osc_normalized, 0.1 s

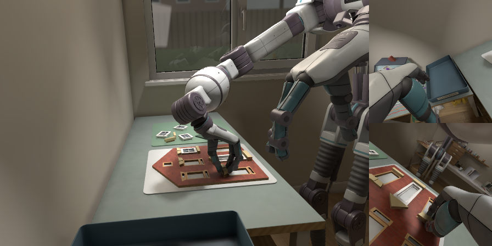R 623 61 41, -2 0 -100, -99 10 2, 10, tips 21 43 153, 30 74 154, 6 73 155. L 673 483 282, 0 0 -100, -100 0 0, 119, tips 21 13 152, 30 -130 154, 6 -130 154. Base. Camera 977 781 418, -28 -92 -26, -95 30 -5

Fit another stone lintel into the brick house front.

[-0.005, 0.001, -0.010, 0.000, 0.000, 0.000, 1.00, 0.000, 0.000, 0.000, 0.000, 0.000, 0.000, 0.000, 0.000, 0.000, 0.000, 0.000, 0.000, 0.000, 0.000, 0.000, -1.00, 0.000, 0.000, 0.000, 0.000, 0.000, 0.000, 0.000, 0.000, 0.000, 0.000, 0.000, 0.000]
